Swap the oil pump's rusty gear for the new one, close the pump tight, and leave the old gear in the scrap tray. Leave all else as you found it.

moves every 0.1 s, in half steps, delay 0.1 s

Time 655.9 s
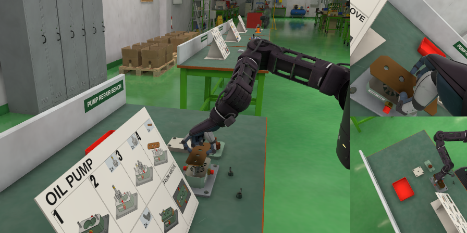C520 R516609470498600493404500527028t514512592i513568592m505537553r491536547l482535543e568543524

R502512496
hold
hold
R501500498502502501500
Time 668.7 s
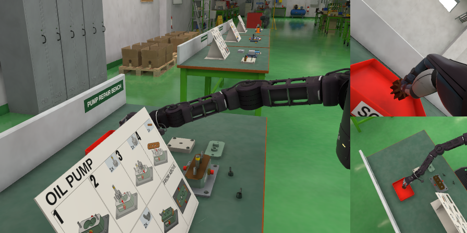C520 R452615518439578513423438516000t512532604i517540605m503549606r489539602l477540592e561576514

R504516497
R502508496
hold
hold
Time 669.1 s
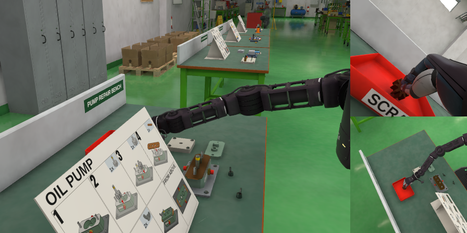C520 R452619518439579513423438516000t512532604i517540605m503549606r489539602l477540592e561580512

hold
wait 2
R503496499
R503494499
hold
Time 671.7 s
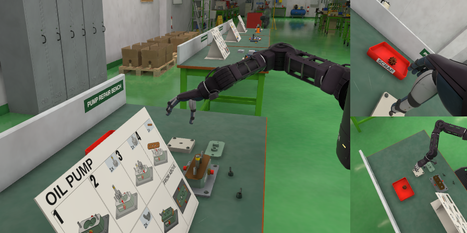C520 R505597518474596502407474524074t513496604i517583606m503583606r489583602l477583588e593548547

R606502501492502473500
R602514501492502473500
R590534501493500476500
R559564500493500483500e529518509
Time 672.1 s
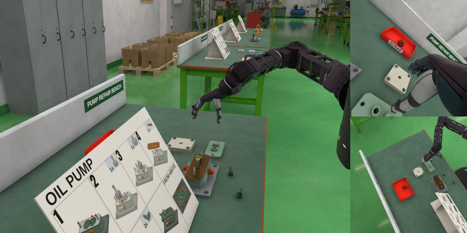C520 R528599519492600496404493526074t513496604i517583606m503583606r489583602l477583588e608548552

R528584499496500491500
R509574500
R503552499501500498500
R501524498
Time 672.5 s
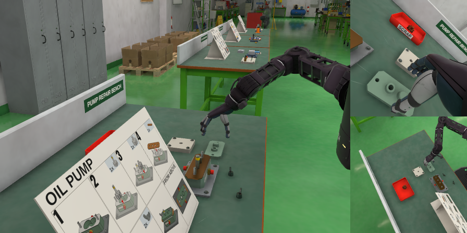C520 R534614519498600494403500526074t513496604i517583606m503583606r489583602l477583588e611552554

hold
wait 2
R499500497
R498514499
R499536502
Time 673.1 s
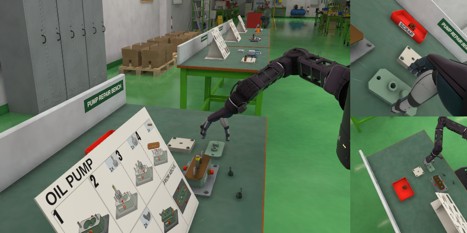C520 R534616519498600494403500526074t513496604i517583606m503583606r489583602l477583588e611554554

R500550500
R501550498
R499536497
R501516498
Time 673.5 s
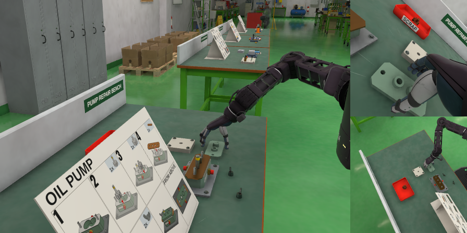C520 R534625519498600494403500526074t513496604i517583606m503583606r489583602l477583588e609558554

hold
R502500496
hold
hold
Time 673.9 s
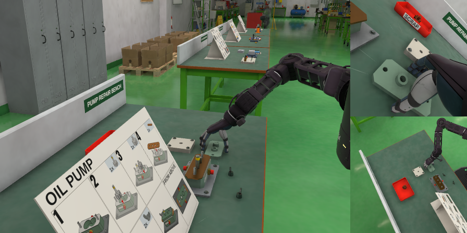C520 R534628519498600494403500526074t513496604i517583606m503583606r489583602l477583588e608559553

hold
Rt500505500i500496500m500496500r500494500l500496502
hold
Rt500505500m500496500r500494500l500496502
Rt500505500i500497500m500495500r500494500l500496502
Rt500505500i500497500r500494500l500496502
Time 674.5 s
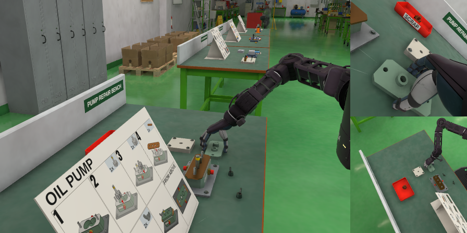C520 R534628519498600494403500526066t513501605i517579606m503580606r489577602l477579590e608559553

Rt500505500m500495500r500494500l500496501
Rt499500500i500497500m500495500r500494500l500495501
R501500498t500499500i500497500m500495500r500499500l500496500
Rm500495500l500499499
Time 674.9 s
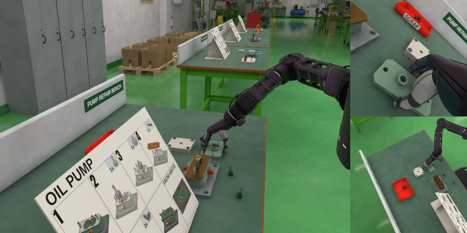C520 R534628519498600494403500526059t513504604i517575606m503575605r489572602l477572592e608559553

Ri500497500m500495500l500501499
Rm500495500l499502498
Ri500497500m500500499
Ri500497500m500501500
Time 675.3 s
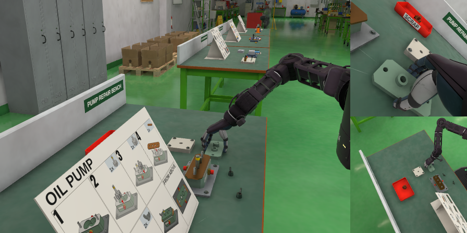C520 R534628519498600494403500526057t513502604i517572606m503571605r489572602l478569593e608559553

Ri500497500l500498499
Rt500506500i500499500m500498500r500499500l500498500
Rt500517500i500494500m500495500r501498500
Rt501527497i500488499m500492499r501496500
Rt501528496i500486498m500491498
R499494497t501528496i500485498m500490498r500496500l500499500
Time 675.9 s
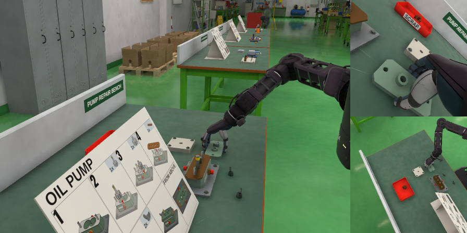C520 R534628519498600494403500526053t513505605i517571606m503571605r490571602l477568592e608559553

R499482497m500489498r500495500
R500466496i500485498
R500452496e507478499
R499434493e509470500
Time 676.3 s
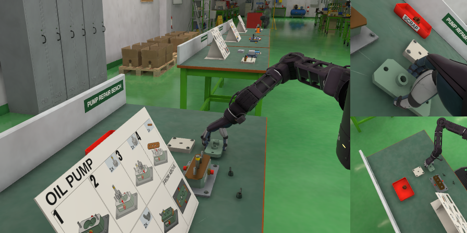C520 R534623519498600494403500526052t513505605i517570605m503570605r489570602l477567592e609556554

R498414487e512466502
R493408476e499462497
R485416453e474460488
R475438429e446460478
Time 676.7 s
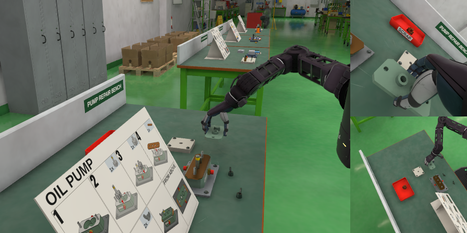C520 R533606515498600494403500526052t513505605i517570605m503570605r489570602l477567592e608548553

R466466411e422464464
R464488403500498500500e413472455
R463494400e410480447
R466496400e413484442
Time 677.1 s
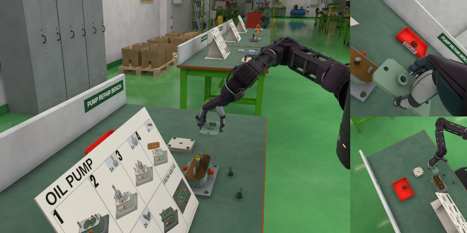C520 R526600496498600494403500525052t513505605i517570605m503570605r489570602l477567592e589542543

R466496400e417486435
R466498404e425488432
R470500413500498500500e438480430
R478508436m501491499e455482441
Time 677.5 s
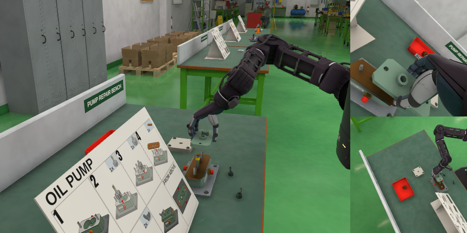C520 R518600476499600494403500525052t513505605i517570605m503570605r489570602l477567592e573538528

R490520467e477498471
R499522490e490510493
Re496506498
hold
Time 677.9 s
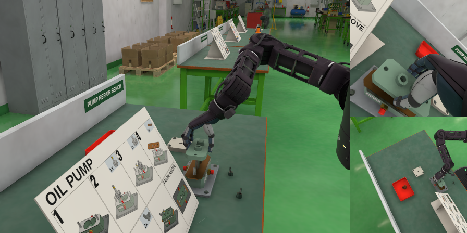C520 R515603469499600494403500525052t513505605i518570605m503570605r489570602l477567592e569538524

hold
hold
hold
hold
R502500496
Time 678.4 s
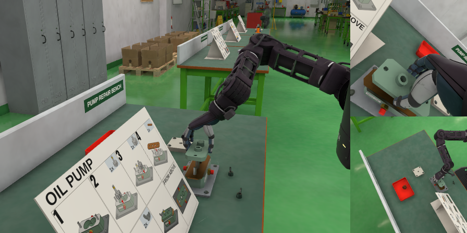C520 R515604470499600494403500524052t513505605i518570605m503570605r489570602l477567592e569538524

hold
Rt499528495
hold
hold
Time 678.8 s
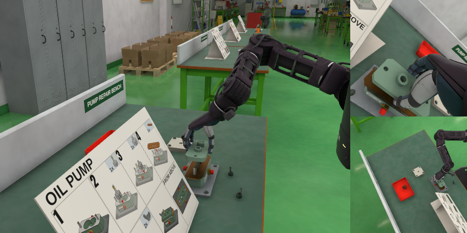C520 R515604469499600494403500524052t513505605i518570605m503570605r489570602l477567592e569539524

R501500498503500499500
R501504498507500499500
R501510498505500498500
R501514498503500499500
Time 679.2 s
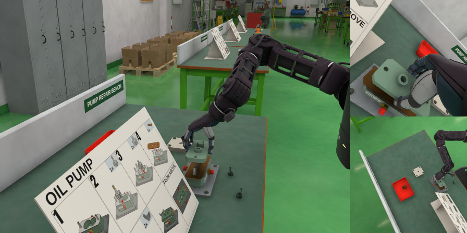C520 R515605470499600497403500524052t513505604i518570605m503570605r489571602l477567592e568539523

R501520498
R504524497
R504524497
R501524498
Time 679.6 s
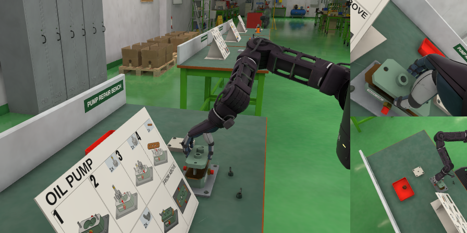C520 R515610470500600497403500524052t513505604i518570605m504571605r489571602l477567592e567542523

R501524498
R501520498
R502512496
hold
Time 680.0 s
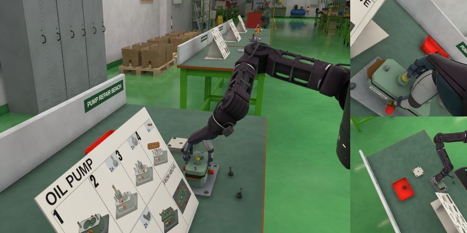C520 R515615470500600497403500524052t513505604i518570605m504570605r489571602l477567592e566545522

Rt501528496
hold
R501498498t501521498i500489499m500493499r500497500
Rt500507500i500496500m500498500r500499500
Rt500499500i500501500m500501500r500501500l500501500
Rt499497500i500503500m500503500r500503500l500504500
Rt500496500i500505500m500505500r500506500l500505500
Rt499493500i500509500m500509500r500509500l500511498
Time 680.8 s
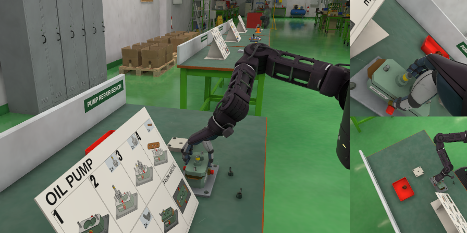C520 R515615470499600497403500524058t513502604i518572605m503572605r489572602l477569592e566546522

Rt500496500i500507500m500507500r500507500
Rt500499500i500504500
R502496496r500501500
R502474496503500499500e504476497
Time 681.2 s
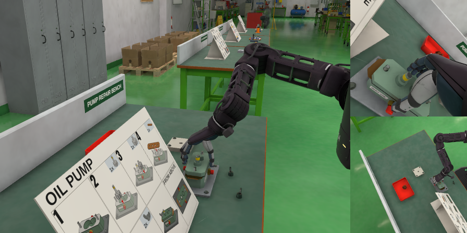C520 R515615470499600497403500524069t513498605i518580605m503580606r489580602l477579590e566546522

R501452498503502499500e507460495
R502448496503502499500
R502454496503502499500
R501472498503502499500
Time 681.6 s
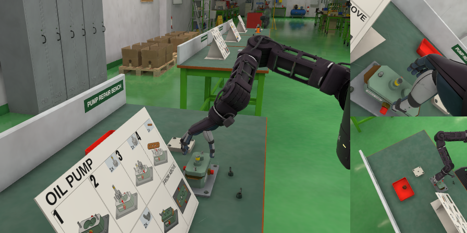C520 R515606470500600499403500525069t513499605i518580605m503580605r489580602l477579590e567540522

hold
hold
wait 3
Rt500499500i500501500r500499500
Rt500496500i501504500m501503500r500485498l501496502
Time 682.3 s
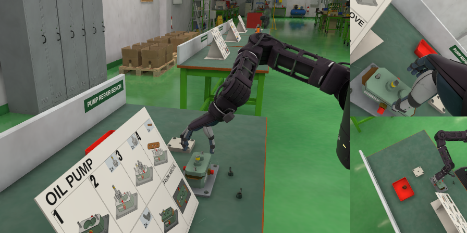C520 R515604470500600500403500526069t513499605i518580605m503580605r489580602l477579590e568538521

Rt500493499i502507499m501506500r501462484l503473501
Rt500492499i502507499m502508500r502456463l506455484
Ri501505499m501507500r502470458l505459463
Rr502489472l503480460
